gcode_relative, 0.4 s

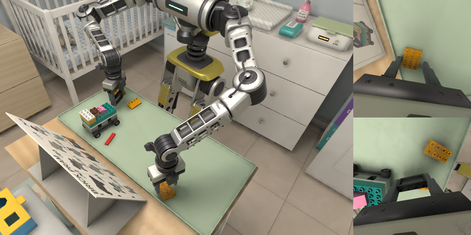R 367 -99 60, 0 0 -100, -91 -41 0, 63. L 499 361 39, 0 0 -100, -96 27 0, 56. Base. Camera 789 657 787, -52 -48 -71, -71 71 4

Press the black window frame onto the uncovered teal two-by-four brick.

T1 G91 G1 X7.9 Y5.6 Z28.7 A-0.3 B0.3 C16.6 S52.5
